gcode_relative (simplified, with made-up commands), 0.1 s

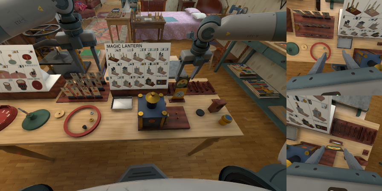R 578 -278 234, 14 0 -99, 7 -100 1, 81. L 585 218 312, 0 0 -100, 18 -98 0, 68. Base. Camera 133 -6 620, 65 -5 -76, -8 -100 0

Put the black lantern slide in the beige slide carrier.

T1 G91 G1 X-11.9 Y9.8 Z1.6 A0.0 B0.1 C7.9 S71.1
